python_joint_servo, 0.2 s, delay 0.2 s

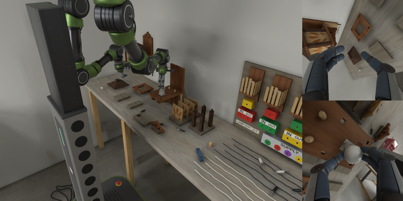R joints -34 35 53 4 -67 169, 564 103 996, -23 -23 -95, -68 -66 32, 35, tips 0 -26 145, 12 26 146, -12 26 147. L joints 19 -15 122 -2 -98 15, 443 380 1054, 62 42 -66, -54 -38 -75, 40, tips 0 29 146, 12 -28 146, -12 -28 147. Torso joints 824. Base. Camera -337 -1033 1711, 50 71 -50, 81 -59 -3
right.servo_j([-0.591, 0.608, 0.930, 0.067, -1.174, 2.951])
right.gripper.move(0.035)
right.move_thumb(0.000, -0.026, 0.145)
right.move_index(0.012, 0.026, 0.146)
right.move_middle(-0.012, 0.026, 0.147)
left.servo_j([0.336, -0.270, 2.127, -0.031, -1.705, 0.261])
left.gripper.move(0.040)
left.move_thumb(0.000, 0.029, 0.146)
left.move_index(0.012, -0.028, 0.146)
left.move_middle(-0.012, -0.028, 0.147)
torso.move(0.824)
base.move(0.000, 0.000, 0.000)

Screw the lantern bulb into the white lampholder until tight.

right.servo_j([-0.592, 0.606, 0.932, 0.069, -1.172, 2.945])
right.gripper.move(0.055)
right.move_thumb(0.000, -0.036, 0.146)
right.move_index(0.012, 0.036, 0.147)
right.move_middle(-0.012, 0.037, 0.147)
left.servo_j([0.336, -0.271, 2.128, -0.031, -1.705, 0.261])
left.move_middle(-0.012, -0.027, 0.146)
